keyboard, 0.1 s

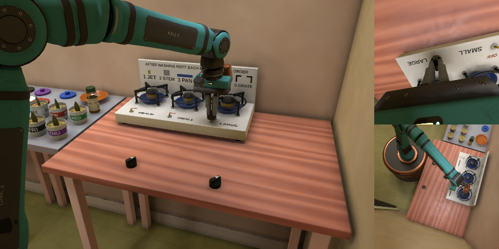R 71 431 874, 0 100 0, -95 0 32, 9. Camera 522, -1 48 88, 100 2 0

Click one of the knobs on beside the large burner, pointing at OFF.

> f2 x9
